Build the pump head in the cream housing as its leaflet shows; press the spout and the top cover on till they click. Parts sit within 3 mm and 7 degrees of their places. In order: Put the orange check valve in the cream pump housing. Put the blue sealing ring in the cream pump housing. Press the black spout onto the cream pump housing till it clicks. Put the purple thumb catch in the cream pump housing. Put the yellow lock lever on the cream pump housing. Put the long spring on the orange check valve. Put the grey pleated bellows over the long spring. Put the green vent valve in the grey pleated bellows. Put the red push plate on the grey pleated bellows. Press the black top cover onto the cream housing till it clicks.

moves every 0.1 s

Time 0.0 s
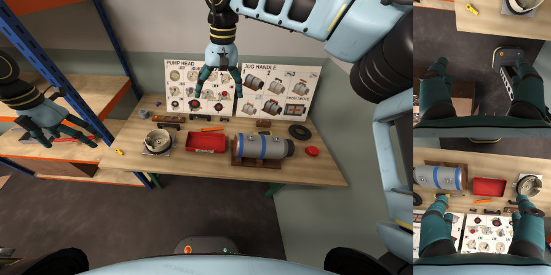C550 R508555346500600500400500500112t519434631i519566631m481566631r481434631e562511292 L399576314500600500600500500111t519566631i519434631m481434631r481566631e374528242

R501500499t500501500i500499500m500499500r500501500 L501499498t500499500i500501500m500501500r500499500
R508506498500497500500t500512500i500488500m500488500r500512500 Lt500488500i500512500m500512500r500488500
R519517496500492500500
R532529495500487500500t500511500i500489500m500489500r500511500 Lt500489500i500511500m500511500r500489500
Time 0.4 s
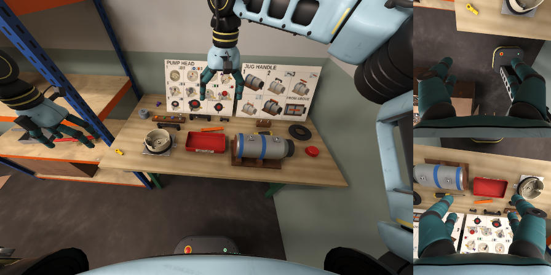C550 R511558345500600500400500496095t519445631i519556632m481556632r481444632e565511292 L399576314500600500600500500095t519555631i519444631m481444631r481556631e374528242

R542538494500483500500t500510499i500490499m500490499r500510499 L502499499t500489500i500511500m500511500r500489500
R547543493500481500500t500511500i500490500m500490500r500510500 Lt500489500i500511500m500511500r500489500
R549546492500480500500t500511500i500489500m500489500r500511500 Lt500489500i500511500m500511500r500489500
R549547492500479500500t500512500i500489500m500489500r500511500 Lt500489500i500511500m500511500r500489500
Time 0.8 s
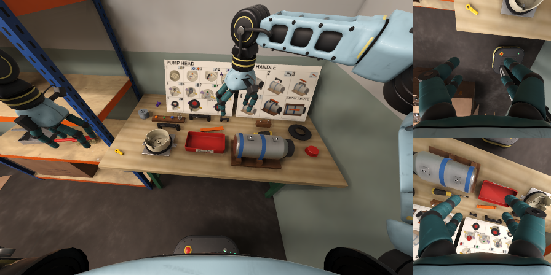C550 R523570344500600500402500479074t519456631i519546631m481546631r481454631e579516291 L399576314500600500600500500074t519544631i519454631m481454631r481546631e373528242

R549547492500479500500t500512500i500489500m500489500r500511500 Lt500489500i500511500m500511500r500489500
R549547492499479500500t500512500i500489500m500489500r500511500 Lt500489500i500511500m500511500r500489500
R549547492499480500500t500512500i500489500m500489500r500511500 Lt500488500i500511500m500511500r500489500
R546543493499481500500t500512500i500488500m500488500r500512500 Lt500488500i500512500m500512500r500488500
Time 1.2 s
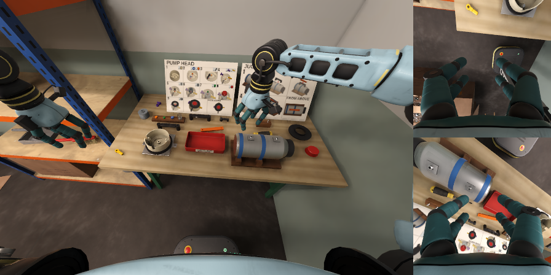C550 R540586342500600500411500455044t519472631i519532632m481532632r481468632e592523288 L398576314500600500600500500045t519529632i519468632m481468632r481532632e373528242

R540538494500484500500t500505500i500488500m500488500r500512500 Lt500489500i500512500m500512500r500488500
R529527495500489500500t500506500i500493500m500493500r500507500 Lt500494499i500511499m500511499r500489499
R517516496i500494500m500494500r500506500 Lt500496499i500506499m500506499r500494499
R508507498t500506499i500493498m500493498r500507498 Lt500496498i500506498m500506498r500494498
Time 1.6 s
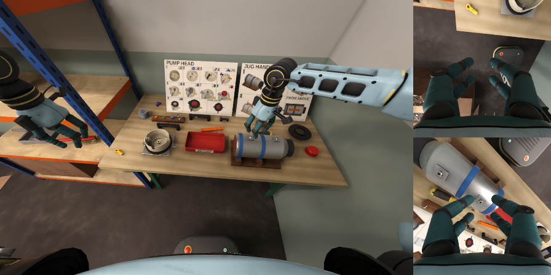C550 R548595340499600500417499444028t519479631i519523632m481523632r481477632e599528284 L398576314500600500600500500025t519520631i519479631m481479631r481521631e373528242

Rt500515495i500478492m500478492r500522492 Lt500488496i500516494m500516494r500484494
Rt500500499i500498500m500498500r500502500 Lt500496499i500508498m500508498r500492498
Rt500496501 Lt500490497i500518494m500518494r500482494
Lt500507503i500493503m500493503r500507503
